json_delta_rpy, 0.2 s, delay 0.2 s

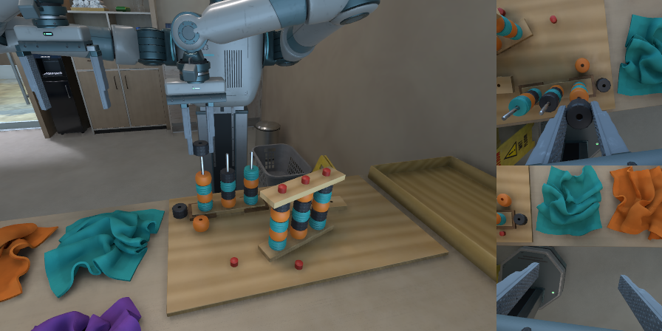R 434 -358 312, 0 0 -100, 0 -100 0, 128. L 497 -64 214, 0 0 -100, 14 -99 0, 38. Base. Camera 1102 -14 495, -87 10 -48, 11 99 2

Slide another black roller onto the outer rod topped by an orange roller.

{"left": {"position": {"x": 0.3, "y": 1.0, "z": -5.3}, "grip": 0.22}}
